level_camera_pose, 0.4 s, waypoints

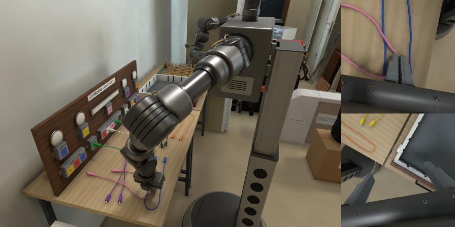R 153 470 1476, -23 97 -11, -45 -1 89, 101. L -72 724 659, 11 95 29, 94 0 -35, 3. Base. Camera 1572, 0 49 87, 100 0 0
R538618619477597489455499589101 L482681415511595529594500465003 B500500500

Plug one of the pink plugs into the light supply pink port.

L482681415511595529594500465022
